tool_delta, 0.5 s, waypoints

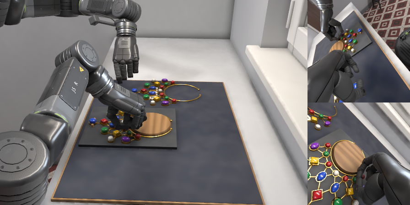R -58 460 690, 0 100 0, 99 0 13, 0, tips 16 41 106, 21 50 107, 7 45 63, -10 43 56, -22 42 51. L -97 445 942, 0 100 0, 0 0 100, 7, tips 17 -31 106, 18 -63 108, 6 -43 74, -10 -40 66, -21 -39 60. Base. Camera 491, 0 48 88, 100 -1 0

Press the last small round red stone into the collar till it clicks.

R482518502500500500500t501500499i499499499m500499502r500500501l501499501 L500500500500501501501t500501500i500500501m500500500r500500500l501500500 B500500500
